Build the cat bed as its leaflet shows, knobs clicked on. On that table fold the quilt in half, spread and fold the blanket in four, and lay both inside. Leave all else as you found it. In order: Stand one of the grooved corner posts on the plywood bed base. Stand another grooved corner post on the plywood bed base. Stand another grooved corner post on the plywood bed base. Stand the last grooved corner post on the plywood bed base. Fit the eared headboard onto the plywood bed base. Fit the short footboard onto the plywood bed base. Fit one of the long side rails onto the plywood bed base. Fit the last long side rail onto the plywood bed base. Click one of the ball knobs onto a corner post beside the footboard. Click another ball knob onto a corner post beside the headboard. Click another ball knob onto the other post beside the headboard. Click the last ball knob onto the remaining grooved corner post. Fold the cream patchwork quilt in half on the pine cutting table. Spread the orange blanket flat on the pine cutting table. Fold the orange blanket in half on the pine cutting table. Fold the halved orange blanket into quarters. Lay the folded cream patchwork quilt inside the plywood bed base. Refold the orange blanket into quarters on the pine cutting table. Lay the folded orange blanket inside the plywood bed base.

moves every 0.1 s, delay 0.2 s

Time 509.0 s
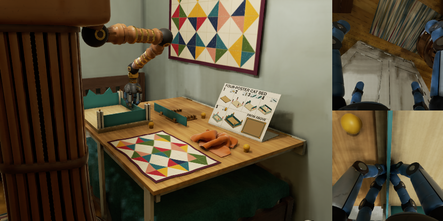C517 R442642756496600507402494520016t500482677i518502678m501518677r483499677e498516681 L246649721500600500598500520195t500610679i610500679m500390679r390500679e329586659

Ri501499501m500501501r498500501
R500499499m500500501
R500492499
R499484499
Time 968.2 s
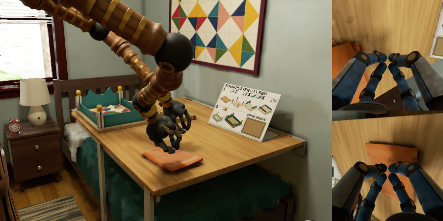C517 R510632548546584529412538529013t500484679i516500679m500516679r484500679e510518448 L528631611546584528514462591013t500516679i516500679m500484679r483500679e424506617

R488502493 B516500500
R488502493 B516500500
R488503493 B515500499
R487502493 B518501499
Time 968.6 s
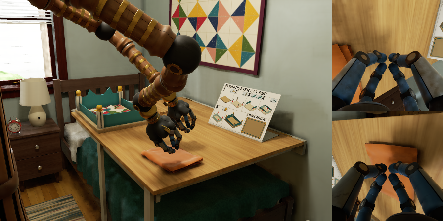C517 R510632548546584529412538529013t500484679i516500679m500516679r484500679e515519448 L534632614546584528514462591013t500516679i516500679m500484679r483500679e430506620

R486500492 B519501500
R485500492 B518500501
R484500492 B515500501
R484498490 L495496496 B511500500
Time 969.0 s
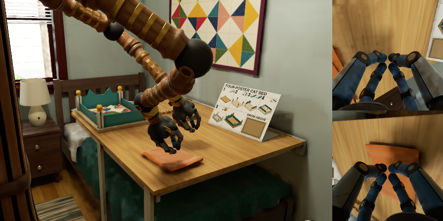C517 R512633549546584528412538529013t500484679i516500679m500516679r484500679e520521449 L542633619546584528514462591013t500516679i516500679m500484679r483500679e435505626

R484498489 B508500499
R487499491 B508500499
R491501494 B508500500
R493503496 B509500500
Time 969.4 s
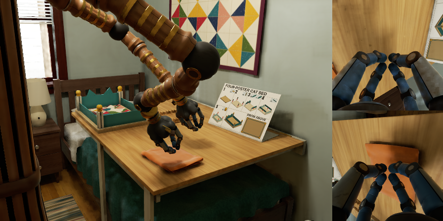C517 R510632548546584529412538529013t500484679i516500679m500516679r484500679e524523450 L545631620546584528514462591013t500516679i516500679m500484679r483500679e439505630

R493502496 B510500500
R492501496 B510500500
R492501496 B508500500
R492500495e501498502 B507500500
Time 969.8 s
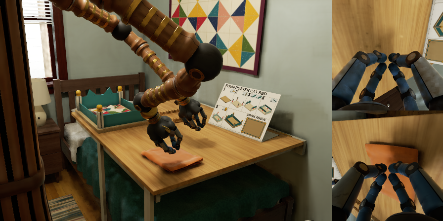C517 R511632548546584529412538529013t500484679i516500679m500516679r484500679e526523451 L549632623546584528514462591013t500516679i516500679m500484679r483500679e442505631

R492499495 B507500500
R493500496 B506500500
R495502497 B505500500
R496501498 B505500500
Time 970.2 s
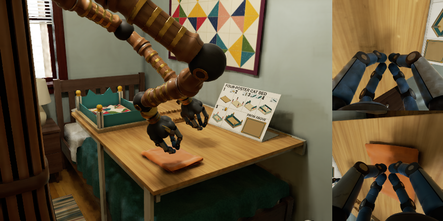C517 R511632548546584529412538529013t500484679i516500679m500516679r484500679e529524452 L551632624546584528514462591013t500516679i516500679m500484679r483500679e445505633

R496501498 B504500500
R497501498 B503500500
R497500498 B502500500
B502500500
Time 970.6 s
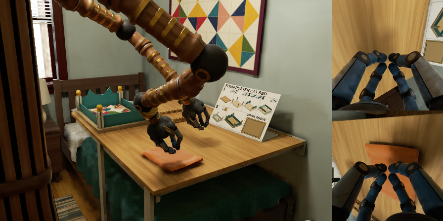C517 R511632548546584528412538529013t500484679i516500679m500516679r484500679e530524453 L553632625546584528514462591013t500516679i516500679m500484679r483500679e447505634

hold
R499501500
hold
hold
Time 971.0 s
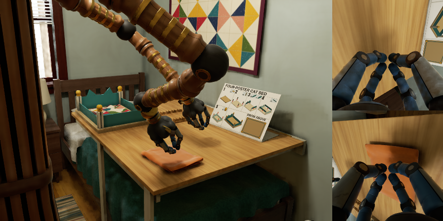C517 R511632548546584528412538529013t500484679i516500679m500516679r484500679e531524453 L554632626546584528514462591013t500516679i516500679m500484679r483500679e447505634

R495501503501500501500 L497501498499499501500t500501499i501500500m500499500r499500500
R492502506502500503500 L494502497498499502500t500507499i507500500m500493500r494500500
R488504510503500504500 L492504495497498504500t500512500i512500500m500488500r488500500
R484505513504500505500 L489506494496498506500t500516500i517500500m500483500r484500500
R479506517506499507500 L487506492495497507500t500517500i518500500m500481500r482500500
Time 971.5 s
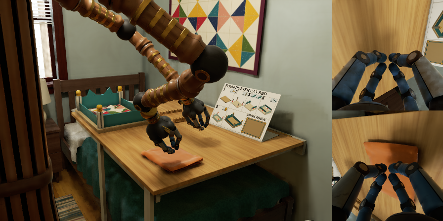C517 R509633550544585530411535530013t500484679i516500679m500516679r484500679e529526453 L552633625544586527514464592020t500520678i519500679m500481679r481500678e448505634

R477506519506499508500 L486507492494496508500t500518500i519500500m500481500r481500500
R478507520506500508500 L485508491493497508500t500518500i519500500m500481500r481500500
R479508521506500507500 L485508491493497508500t500516500i517500500m500483500r483500500
R480509522505499505500 L485508491494496508500
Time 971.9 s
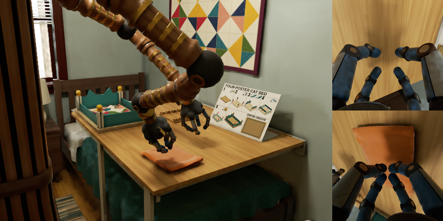C517 R501635557536586536408525532013t500484679i516500679m500516679r484500679e527529454 L547635622534591523512471595057t500539679i538500678m500462679r463500678e448504634

R481509524503499503500 L486507491494496509500
R483511525 L486507491494496509500t500501500e506502493
R484511525 L486507492494497508500
R487510522 L486507493494497507500
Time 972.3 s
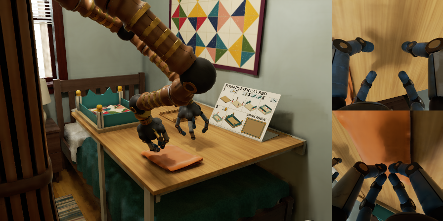C517 R492639569529586542407515533013t500484679i516500679m500516679r484500679e521537461 L540639617520597514510483598090t500555679i554500678m500446679r446500678e449505632

R488509519 L488506493495497506500
R491507514 L491505495496498505500
R494505509 L494503496497499504500
R497502504 L496502498
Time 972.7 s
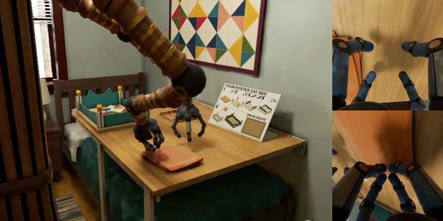C517 R487644579529586542407515533013t500484679i516500679m500516679r484500679e516541470 L534642614509599507506492599090t500555679i554500678m500445679r446500678e449508631

R499501501
L499500499
hold
hold
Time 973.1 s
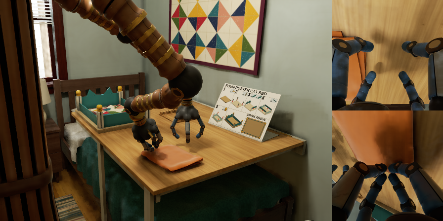C517 R486644581529586543407515533013t500484679i516500679m500516679r484500679e515542471 L533643613506600506506494600090t500555679i554500678m500445679r446500678e449509630

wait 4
R500498498498500500500t500495500i505500500m500505500r495500500 L498497502500499500500i499500500m500501500
R502496497496500501500t500489500i511500500m500511500r489500500 L496494505t500495499i493500499m500507499r507500499
R505494497494499501500t500485500i516500500m500516500r484500500 L495489509499498501500t500498500i499500500m500502500r501500500
R507492496492499501500t500483499i518500500m500518500r482500500 L493486512498497502500t500496499i495500499m500505499r505500499
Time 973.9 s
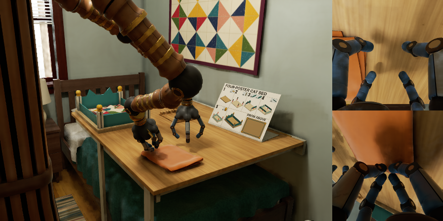C517 R486644581528587541407515532018t500481679i518500679m500518679r482500679e516540471 L533642614506600506505494600090t500555679i554500678m500446679r446500678e448508632

R508490495490499502500t500483499i519500500m500519500r481500500 L491483514498497502500t500491498i488500497m500512497r512500497e494487513
R508489494489499502500t500483500i519500500m500519500r481500500 L490482515498497502500t500500501i501500501m500499501r499500501e493486514
R509489494488499502500t500483500i519500500m500519500r481500500 L489481515498497502500e492487514
R511491494488499502500t500482500i519500500m500519500r482500500 L487483514498497503500e490489513
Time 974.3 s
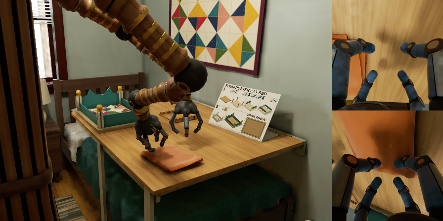C517 R490640578526592530406517529060t500460678i539500679m500539679r461500678e521534476 L530635620504600504501496600072t500547677i545500677m500455677r455500676e445503638

R512494495490499502500t500482500i518500500m500518500r482500500 L485485513498496502500t500502500e490491513
R511496497492499503500t500484500i516500500m500516500r483500500 L483488511498493501500e487491514
R511498497494500504500i511500500r489500500 L481490510499491501500
R510499498496500504500m500506500 L479492508500489501500
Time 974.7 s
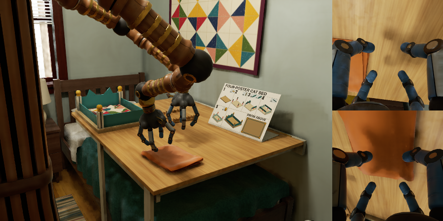C517 R494636576522596516405518524105t500437679i561500679m500561679r439500679e525528481 L524628626501600501495499600084t500552679i552500679m500448679r448500679e439498645

R510501498497499504500 L477494506500488501500
R511502498497499504500 L476495506500488500500
R511502498497499504500 L476495505499489500500
R511503499497500504500 L476495505499489500500e483492512
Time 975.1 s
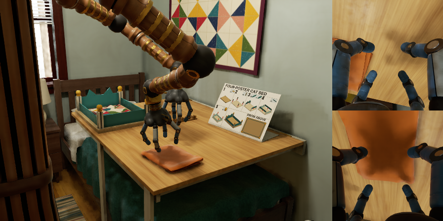C517 R499636575516598510403513522120t500430679i569500679m500569679r431500679e527526481 L515624630500600501478500598084t500552679i552500679m500448679r448500679e430495652

R511503499497500504500 L475495505500488501500
R511504499497499504500 L475496505500488501500
R510504499498499504500 L476496505500489500500
R509504499498500504500 L476496505500489500500
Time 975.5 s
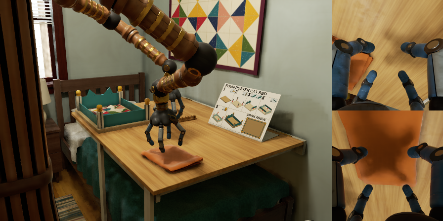C517 R504637574509599505403508521120t500430679i569500679m500569679r431500678e528524481 L504622633500600500460500592084t500552679i552500679m500448679r448500679e421492658

R509504499497500504500 L475496503500488501500
R507504499497499504500 L476497500500488501500
R506504499498499503500 L478498498500489499500e483495507
R505504499 L479498496500489498500
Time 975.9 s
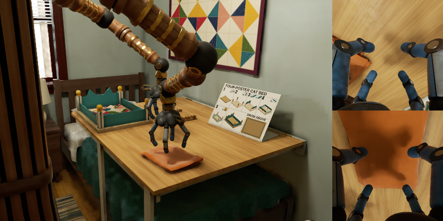C517 R508639574503600501402502520120t500430679i570500679m500569679r431500678e528524482 L493620636500600500444500583084t500552679i552500679m500448679r448500679e411490663

R504503499 L480498494500489498500
R503504498 L480499493500489498500
R502504498 L481500492501489497500
R502504498 L481501491501489497500
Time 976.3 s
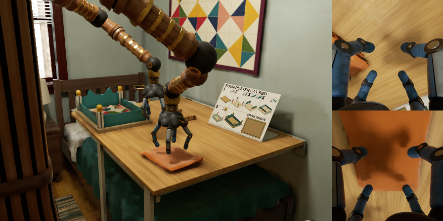C517 R510640574500600500402501520120t500430679i570500679m500569679r431500678e528524483 L485619634503600501431502572084t500552679i552500679m500448679r448500679e401490666

R502504499 L481501490500489498500
R501505499 L482500490500489498500e482505501
R500505499 L482500490501488497500e481504501
R500504498 L481501490501488497500
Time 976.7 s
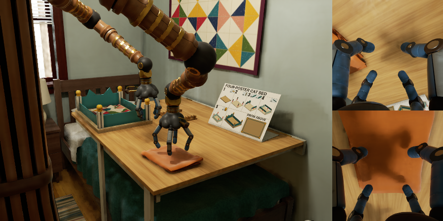C517 R511642574501600500402501520120t500430679i570500679m500569679r431500678e527525483 L476619631507600502419504559084t500552679i552500679m500448679r448500679e391493667

R500504498 L480501490501489497500
R500504499 L481501490501489497500
R499504499 L481501490501489498500
R500504499e501498503 L482501490500489498500
